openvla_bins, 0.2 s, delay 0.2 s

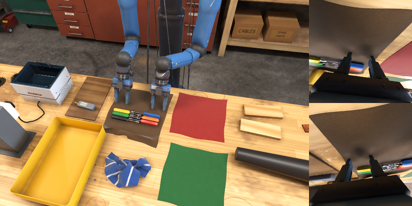R -174 -14 1175, -9 92 37, 97 17 -19, 50. L 21 20 1137, -9 93 37, 97 17 -19, 50. Camera 1799, -4 -62 -78

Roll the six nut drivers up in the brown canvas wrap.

129 125 130 128 128 128 135 129 125 130 128 128 128 135
